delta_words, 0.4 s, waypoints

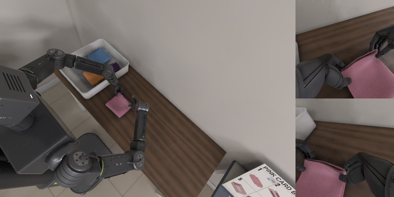R 1 994 445, -71 69 12, 61 53 59, 6, tips 12 30 104, 17 49 105, 4 49 105, -11 49 102, -23 50 92. L -92 994 523, -5 73 -68, -67 -53 -52, 15, tips 13 -26 104, 18 -54 105, 4 -54 105, -11 -53 102, -22 -53 92. Base. Camera 1828, 11 89 45, 99 -13 0

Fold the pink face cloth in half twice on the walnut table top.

R right 8 up 2 away 4 tipaway 0 open 17t502490499i500508500m500508501r500509500l500509500 L right 6 up 4 away 8 tipaway 1 open 9t500504500i500497500m500496500r500495500l499493500 B500500500
